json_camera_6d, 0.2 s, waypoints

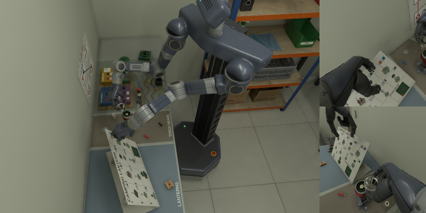R -230 -1 1443, 36 79 50, -66 59 -46, 28, tips 14 17 124, 14 75 125, 6 45 63, -10 43 56, -22 42 51. L -180 147 1234, 0 59 80, 100 -3 2, 50, tips 15 -14 124, 24 -79 125, 6 -80 126, -10 -40 66, -21 -39 59. Base. Camera 1379, 0 -59 -81
{"right": {"position": [-0.230, -0.001, 1.443], "rotation": [0.660, 0.161, -0.734, -0.659, 0.594, -0.462], "gripper": 0.028, "thumb": [0.014, 0.017, 0.124], "index": [0.014, 0.075, 0.125], "middle": [0.006, 0.045, 0.063], "ring": [-0.010, 0.043, 0.056], "little": [-0.022, 0.042, 0.051]}, "left": {"position": [-0.180, 0.147, 1.234], "rotation": [-0.035, -0.804, 0.593, 0.999, -0.028, 0.021], "gripper": 0.050, "thumb": [0.015, -0.014, 0.124], "index": [0.024, -0.079, 0.125], "middle": [0.006, -0.080, 0.126], "ring": [-0.010, -0.040, 0.066], "little": [-0.021, -0.039, 0.059]}, "base": [0.000, 0.000, 0.000]}

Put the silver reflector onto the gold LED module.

{"right": {"position": [-0.220, 0.009, 1.443], "rotation": [0.658, 0.162, -0.735, -0.661, 0.592, -0.461], "gripper": 0.013, "thumb": [0.015, 0.032, 0.122], "index": [0.016, 0.061, 0.122], "middle": [0.007, 0.045, 0.062], "ring": [-0.010, 0.043, 0.056], "little": [-0.022, 0.042, 0.051]}, "left": {"position": [-0.181, 0.147, 1.234], "rotation": [-0.035, -0.804, 0.593, 0.999, -0.022, 0.029], "gripper": 0.050, "thumb": [0.015, -0.014, 0.124], "index": [0.024, -0.079, 0.125], "middle": [0.006, -0.080, 0.125], "ring": [-0.010, -0.040, 0.066], "little": [-0.021, -0.040, 0.059]}, "base": [0.000, 0.000, 0.000]}
